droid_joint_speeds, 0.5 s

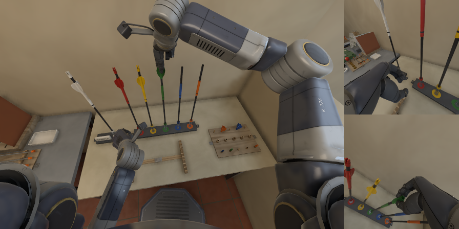R joints 6 102 -75 78 66 -87 59, 543 62 494, 1 2 -100, 98 19 1, 3, tips 15 36 124, 24 54 125, 7 53 126, -10 43 57, -21 42 52. L joints -1 -20 -19 125 -47 -74 90, 386 214 217, 45 -10 -89, -42 -90 -11, 22, tips 16 -28 125, 24 -66 125, 7 -65 126, -10 -40 66, -21 -39 60. Torso joints 638. Base. Camera 106 3 790, 59 2 -81, 4 -100 0

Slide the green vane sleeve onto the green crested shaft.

[0.03, -0.16, -0.15, 0.11, -0.13, 0.14, 0.11, 1.00, 0.000, 0.000, 0.000, 0.000, -0.002, -0.001, 0.000, 0.000, 0.000, 0.000, 0.000, 0.000, -0.001, 0.000, -0.002, 0.00, 0.01, 0.00, -0.01, 0.00, 0.00, 0.00, 0.76, 0.000, 0.000, 0.000, 0.000, 0.000, 0.000, 0.000, 0.000, 0.000, 0.000, 0.000, 0.000, 0.000, 0.000, 0.000, 0.000, 0.000, 0.000, 0.000]
